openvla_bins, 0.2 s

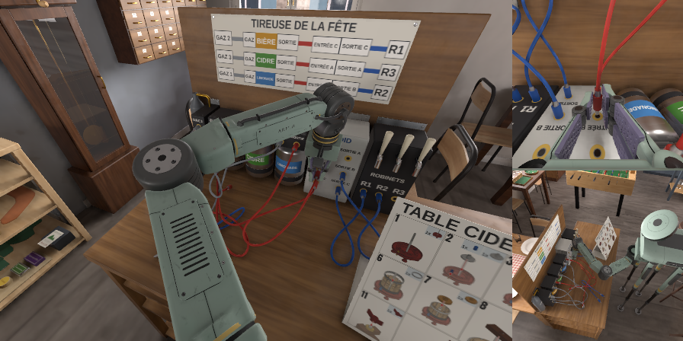R 186 11 667, 8 65 76, -92 -24 30, 15. Base. Camera 564, 0 -78 -63

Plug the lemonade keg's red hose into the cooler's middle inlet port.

129 127 129 128 127 127 0 128 128 128
